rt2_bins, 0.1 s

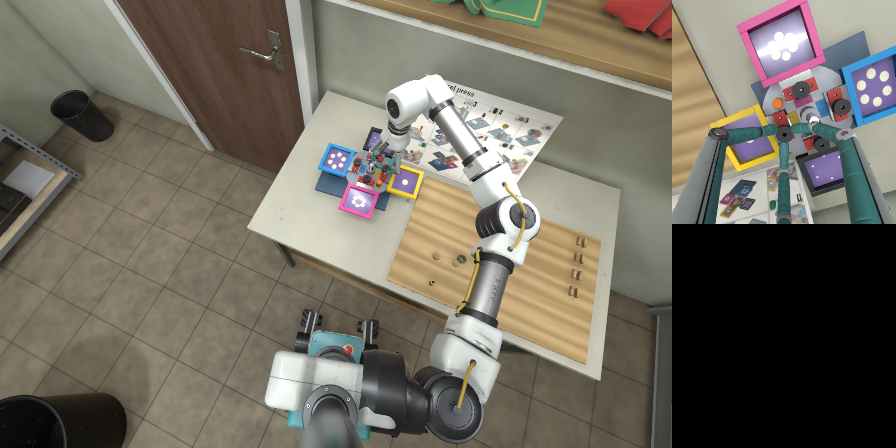R 677 -77 119, 1 0 -100, 90 44 0, 21, tips 0 -17 198, 16 9 198, -14 8 199. Base. Camera 137 3 958, 35 6 -93, 16 -99 0

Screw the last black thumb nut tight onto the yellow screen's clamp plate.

0 128 128 127 128 128 133 247 128 128 128 128 128 128 128 128 128 128 128 128
